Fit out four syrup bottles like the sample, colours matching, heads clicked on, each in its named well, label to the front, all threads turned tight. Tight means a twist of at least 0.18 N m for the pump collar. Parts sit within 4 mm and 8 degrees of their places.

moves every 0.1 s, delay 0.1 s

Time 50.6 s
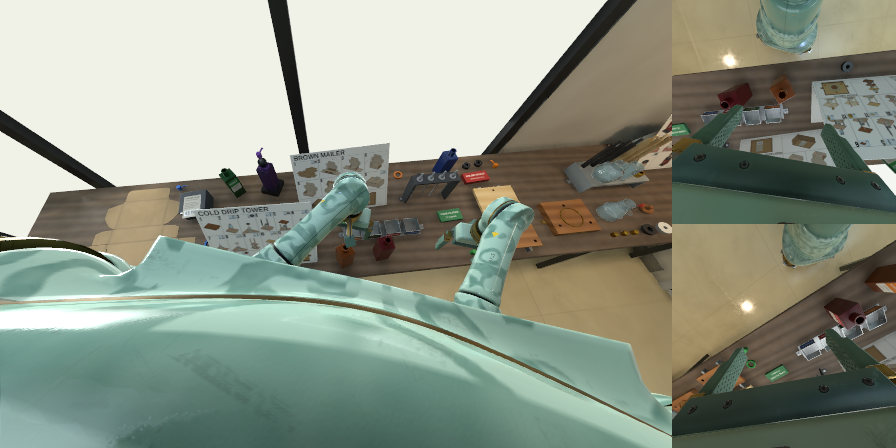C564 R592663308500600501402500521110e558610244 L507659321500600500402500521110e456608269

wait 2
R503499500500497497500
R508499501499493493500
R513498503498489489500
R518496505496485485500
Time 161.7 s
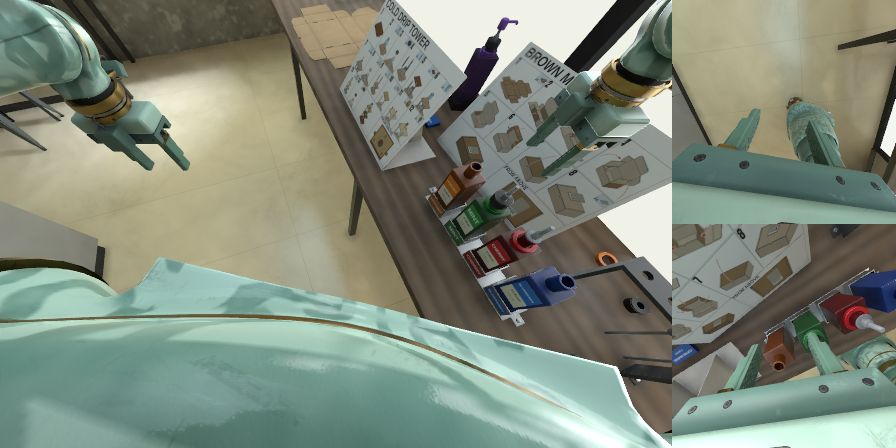C564 R598584327500600500500500400064e626522261 L413591328501600501600499500064e367534272

hold
hold
hold
hold
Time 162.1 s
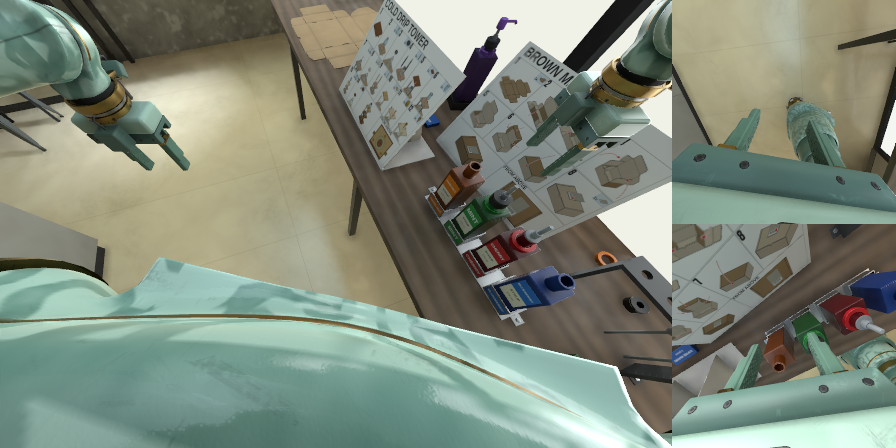C564 R598584327500600500500500400064e626522261 L413591328501600501600499500064e367534272

R511500485
R522500469
R531500461
R536500460500501500500
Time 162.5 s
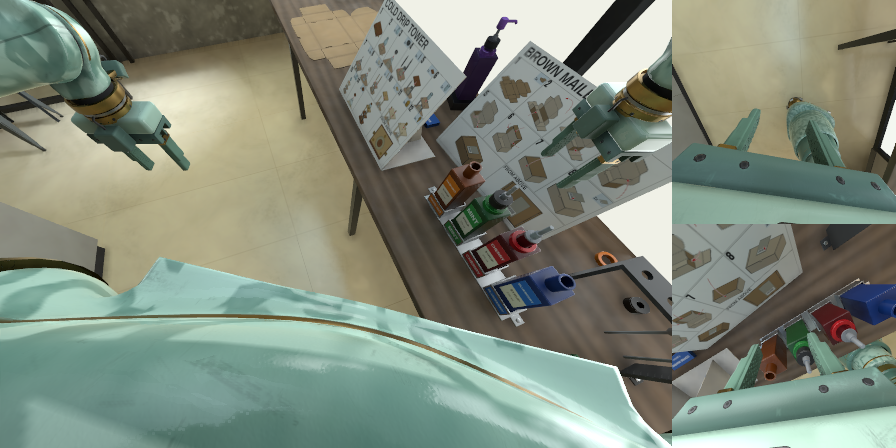C564 R604585318500600500500500400064e630523253 L413591328501600501600499500064e366534272

R540501463500503500500
R542503466499506500500
R545505469499511500500
R547507473499515500500
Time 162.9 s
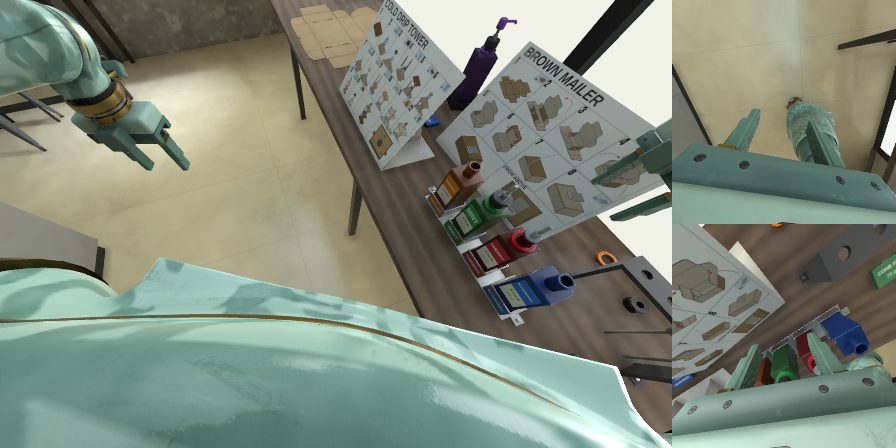C564 R622586302499600500493500400064e636528234 L413591328501600501600499500064e366534272

R549511478500517500500
R549515483500517499500
R549519488499517499500
R548523492499517500500
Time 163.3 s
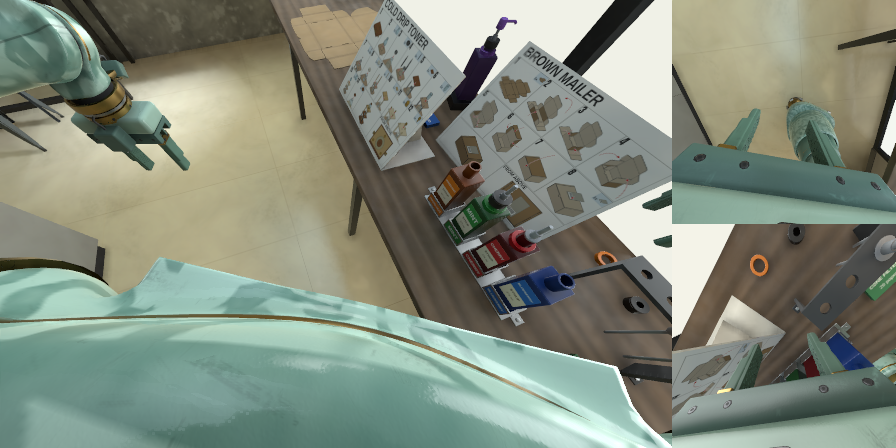C564 R643591294499600500468500405064e637532222 L413591328501600501600499500064e366534272

R546528496500517500500
R543533499500516499500e500502517
R537538502500512499500e498503522
R532542503500508499500e497509527
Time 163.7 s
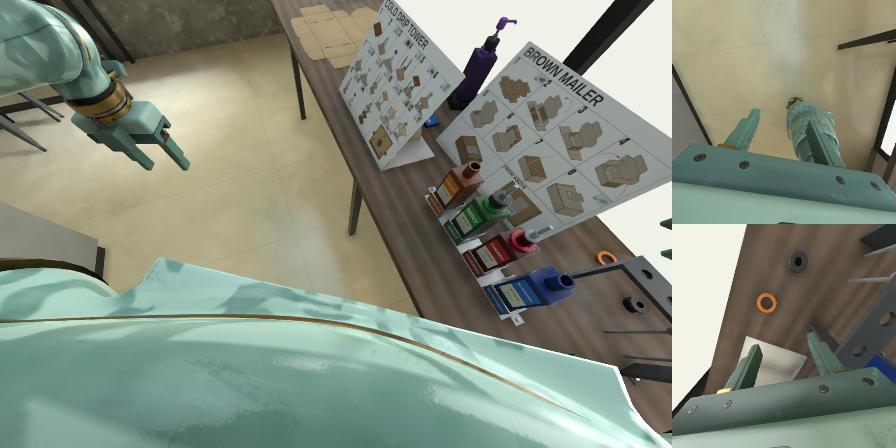C564 R663605292498600500446499416064e637533226 L413591328501600501600499500064e366534272

R525547503e495515528
R518550504501501499500e494520530
R511547503
R505540502
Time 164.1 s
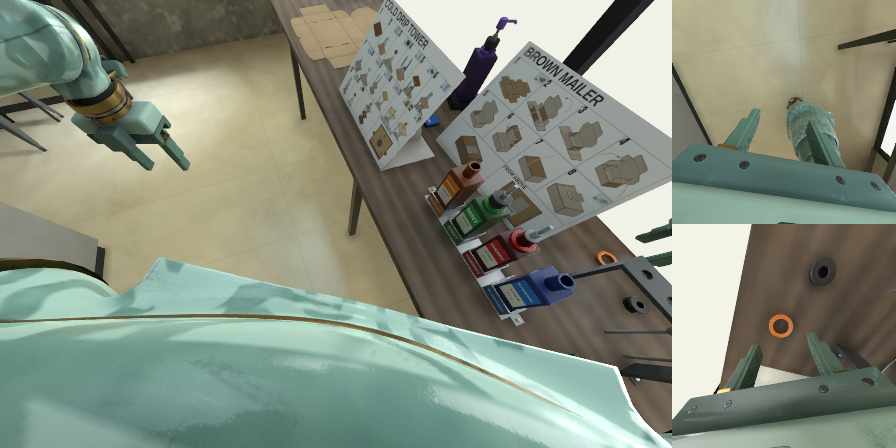C564 R674628293498600499441499419064e634542241 L413591328501600501600499500064e366534271

R501523502
R499508501
hold
R499500500500500499500
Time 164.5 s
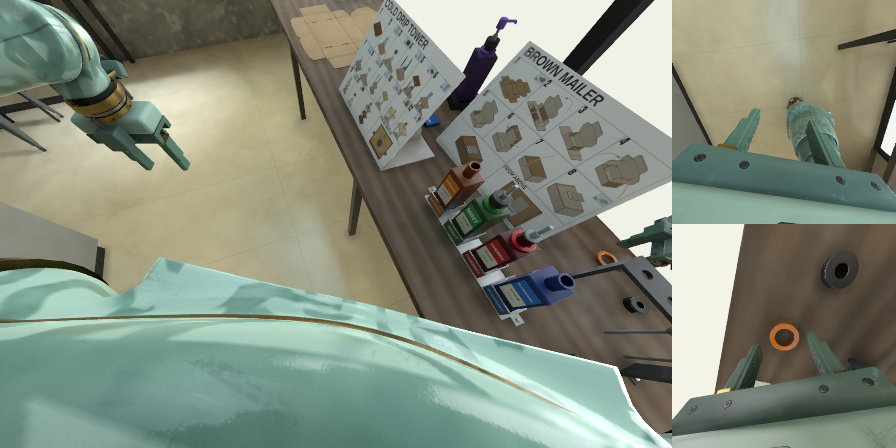C564 R674634293499600500441499419064e633546244 L413591328501600501600499500064e366534272

hold
hold
R500507500
R500515500
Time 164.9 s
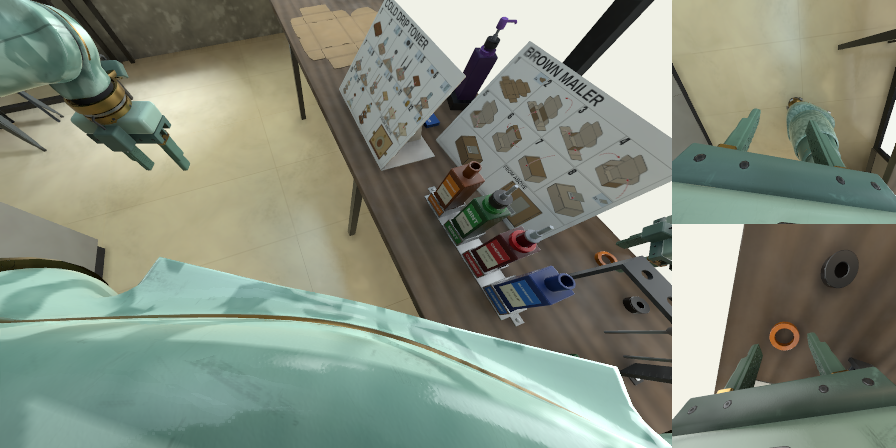C564 R674634294500600500441500419064e633545244 L413591328501600501600499500064e366534272

R500516500
R500514500
R500510499
R500507500
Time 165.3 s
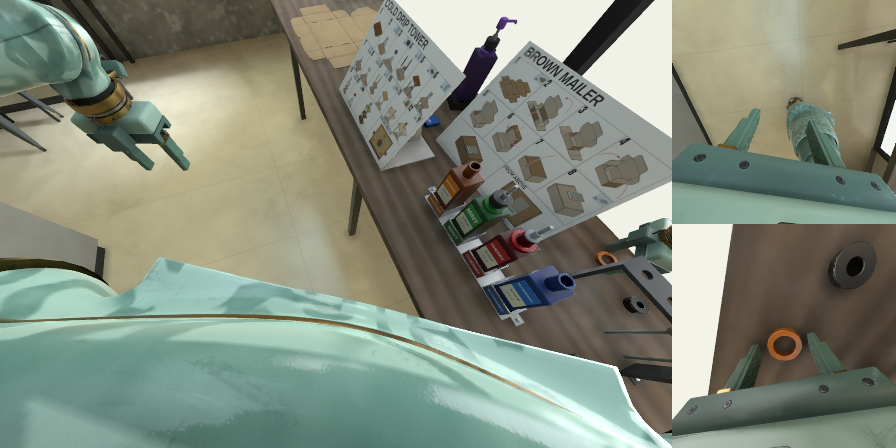C564 R674641293500600500441500419064e631550247 L413591328501600501600499500064e366534272

hold
R500502500500500500479
hold
hold
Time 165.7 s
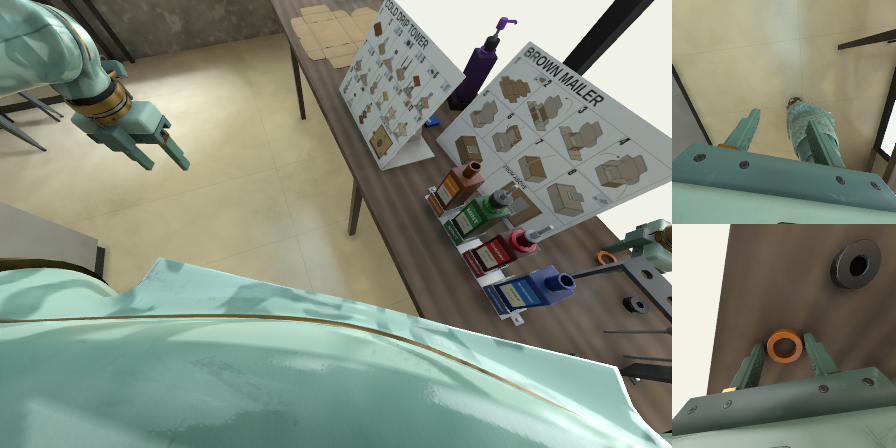C564 R674642294500600500441500419045e631551248 L413591328501600501600499500064e366534272

hold
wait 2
R498483500
R497463499
R494451498e512467475
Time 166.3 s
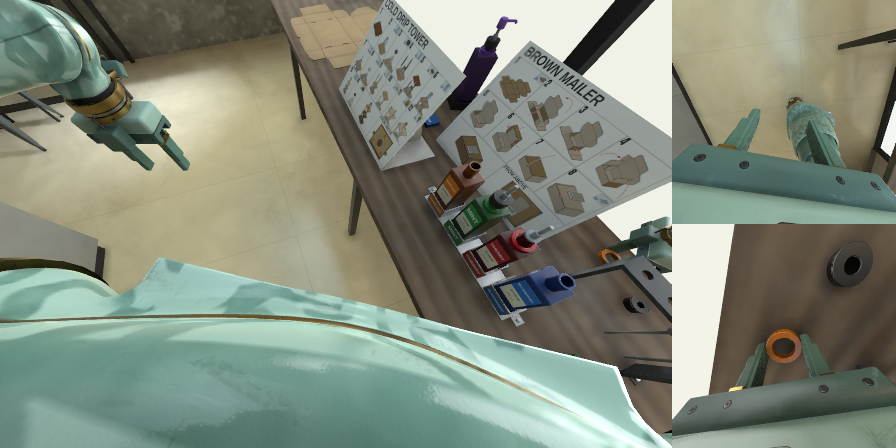C564 R673637294500600500441500419045e632549246 L413591327501600501600499500064e366534271

R489450498
R484451499
R480453499
R475454500
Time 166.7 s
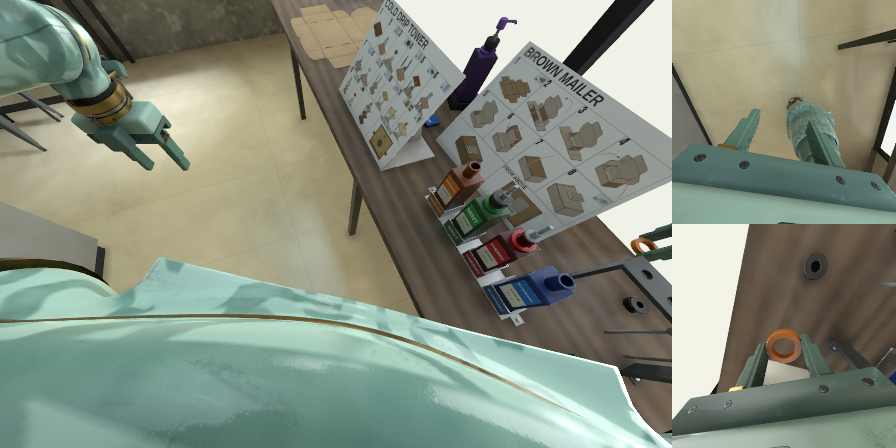C564 R668615293500600500441500419045e636537234 L413591328501600501600499500064e366534272

R470458500
R465462501
R461466502
R458470504
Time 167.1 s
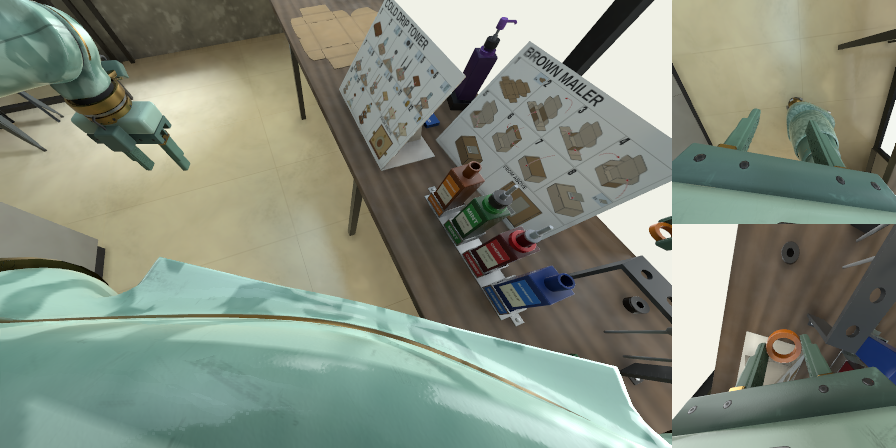C564 R654598294500600500441500419045e637532225 L413591328501600501600499500064e366534272

R455474506
R453478509
R453481511e500490513
R452483514e498487519 Le500499500
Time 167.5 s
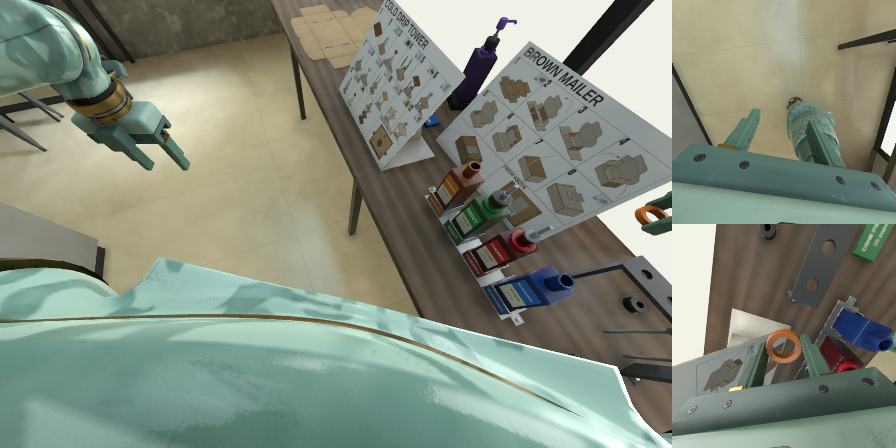C564 R635587297500600500441500419045e637531224 L413591328501600501600499500064e366534272

R452486517e496487524
R453490520e495487529
R454492523
R456494525
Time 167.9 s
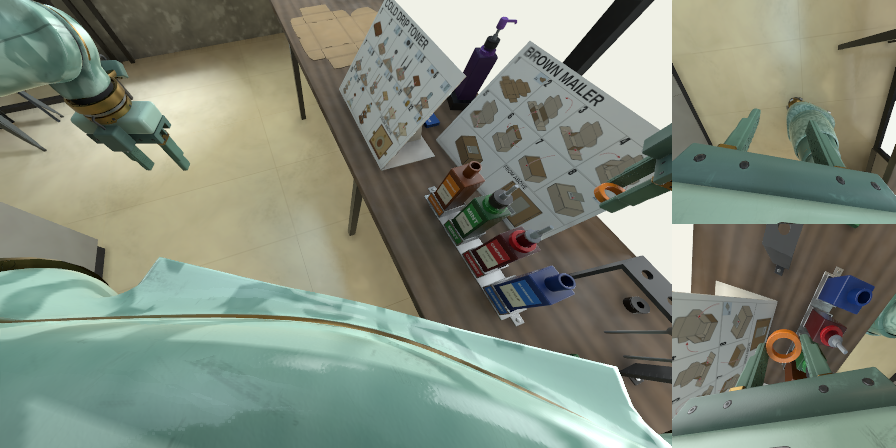C564 R614581305500600500441500419045e636524234 L413591327501600501600499500064e366534272

R457496527
R458498529
R459499530
R461503533
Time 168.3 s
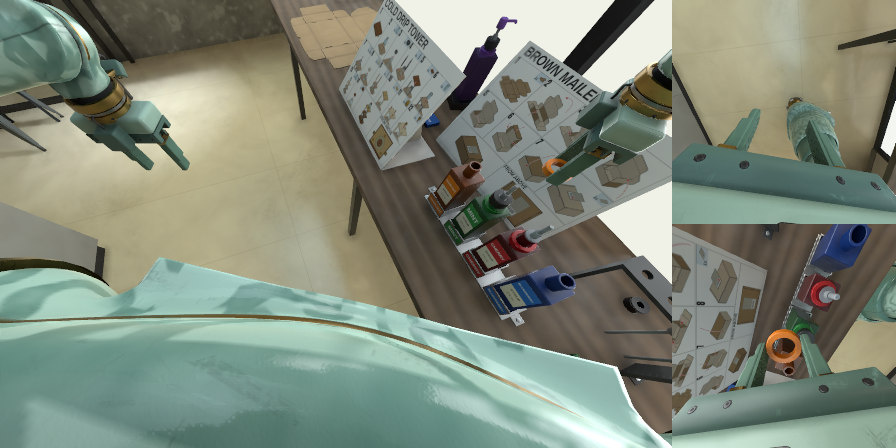C564 R595580317500600499441499419045e630519252 L413590327501600501600499500064e366534272

R464508534
R470517530
R477525525
R487529516
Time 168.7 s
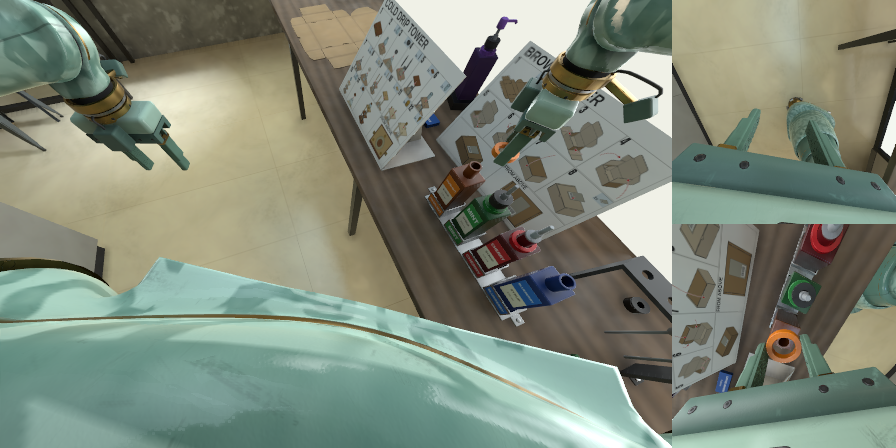C564 R580586330500600499441499419045e620519269 L413591327501600501600499500064e366534271

R494527508
R498517503
hold
hold
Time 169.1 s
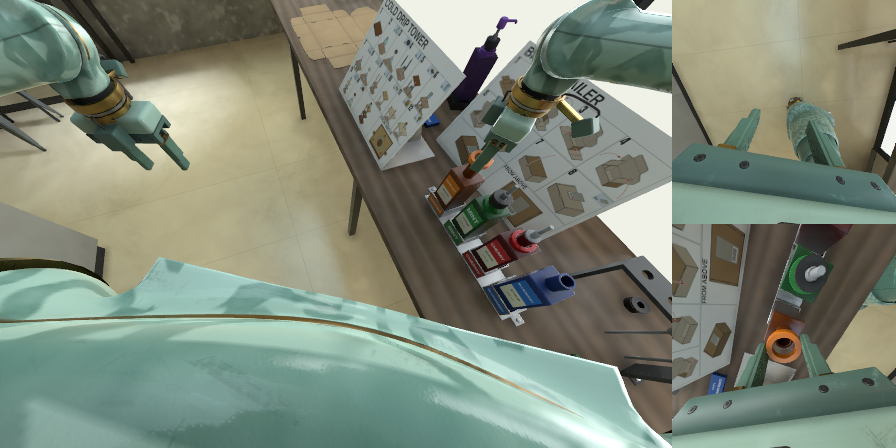C564 R577595334500600499441499419045e616525275 L413590327501600501600499500064e366534271

hold
R501504500
R501508500
R500508500e499501501
